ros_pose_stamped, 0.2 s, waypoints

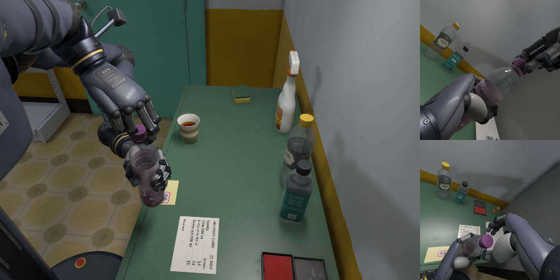R 402 53 1173, 0 5 -100, 90 -44 -3, 42, tips 15 18 125, 24 75 125, 6 76 125, -10 40 66, -22 39 60. L 405 26 1060, 21 -98 -1, -98 -21 -7, 24, tips 16 -28 122, 21 -70 124, 4 -63 123, -12 -66 121, -28 -76 109. Camera 594 -354 1506, -10 76 -65, 99 11 -2
right_pose: {position: {x: 0.4025, y: 0.0530, z: 1.1733}, orientation: {x: -0.848, y: -0.529, z: -0.013, w: 0.024}}
right_gripper: {position: 0.0417}
right_thumb: {thumb_x: 0.0153, thumb_y: 0.0185, thumb_z: 0.1246}
right_index: {index_x: 0.0237, index_y: 0.0747, index_z: 0.1252}
right_middle: {middle_x: 0.0061, middle_y: 0.0755, middle_z: 0.1255}
right_ring: {ring_x: -0.0100, ring_y: 0.0402, ring_z: 0.0659}
right_little: {little_x: -0.0215, little_y: 0.0388, little_z: 0.0596}
left_pose: {position: {x: 0.4051, y: 0.0263, z: 1.0600}, orientation: {x: 0.538, y: -0.466, z: 0.561, w: 0.423}}
left_gripper: {position: 0.0236}
left_thumb: {thumb_x: 0.0163, thumb_y: -0.0280, thumb_z: 0.1222}
left_index: {index_x: 0.0208, index_y: -0.0699, index_z: 0.1240}
left_middle: {middle_x: 0.0043, middle_y: -0.0633, middle_z: 0.1225}
left_ring: {ring_x: -0.0123, ring_y: -0.0660, ring_z: 0.1215}
left_little: {little_x: -0.0277, little_y: -0.0757, little_z: 0.1091}

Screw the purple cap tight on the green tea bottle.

right_pose: {position: {x: 0.4031, y: 0.0524, z: 1.1731}, orientation: {x: -0.722, y: -0.691, z: -0.017, w: 0.022}}
right_gripper: {position: 0.0345}
right_thumb: {thumb_x: 0.0153, thumb_y: 0.0215, thumb_z: 0.1246}
right_index: {index_x: 0.0238, index_y: 0.0723, index_z: 0.1252}
right_middle: {middle_x: 0.0061, middle_y: 0.0725, middle_z: 0.1255}
right_ring: {ring_x: -0.0100, ring_y: 0.0402, ring_z: 0.0668}
right_little: {little_x: -0.0205, little_y: 0.0388, little_z: 0.0596}
left_pose: {position: {x: 0.4055, y: 0.0257, z: 1.0600}, orientation: {x: 0.539, y: -0.466, z: 0.560, w: 0.423}}
left_gripper: {position: 0.0088}
left_thumb: {thumb_x: 0.0175, thumb_y: -0.0504, thumb_z: 0.1155}
left_index: {index_x: 0.0202, index_y: -0.0563, index_z: 0.1221}
left_middle: {middle_x: 0.0043, middle_y: -0.0632, middle_z: 0.1225}
left_ring: {ring_x: -0.0124, ring_y: -0.0668, ring_z: 0.1215}
left_little: {little_x: -0.0283, little_y: -0.0725, little_z: 0.1095}
